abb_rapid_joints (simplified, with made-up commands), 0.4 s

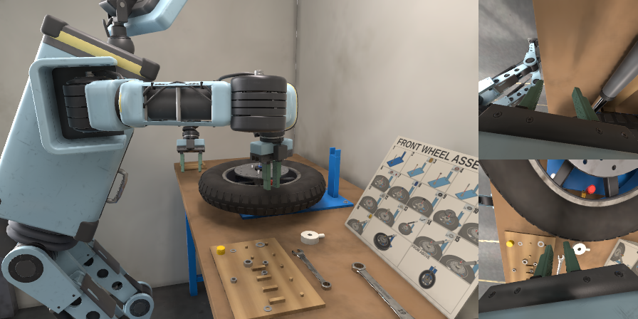R joints 117 37 -97 108 89 -83 140, 473 -149 151, 0 0 -100, 94 35 0, 21. L joints 88 90 -88 123 100 -61 -76, 317 359 71, -9 -40 -91, 98 -19 -1, 57. Torso joints 419. Base. Camera 158 -994 449, 25 94 -25, 97 -26 -2
T_ROB_R: MoveAbsJ [116.7,36.8,-97.3,107.7,88.9,-83.4,140.3], v10, fine, tool0;
T_ROB_R: g_MoveTo 21.2;
T_ROB_L: MoveAbsJ [87.7,89.8,-87.9,123.0,100.4,-61.2,-75.9], v10, fine, tool0;
T_ROB_L: g_MoveTo 57.0;
Set_torso [419.1];
Set_base [0.0,0.0,0.0];

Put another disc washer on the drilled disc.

T_ROB_R: MoveAbsJ [114.1,53.3,-99.5,118.1,84.2,-81.5,147.0], v300, fine, tool0;
T_ROB_L: MoveAbsJ [87.8,89.9,-87.7,123.1,100.5,-61.4,-75.9], v10, fine, tool0;
Set_torso [418.0];
Set_base [0.1,0.1,0.0];
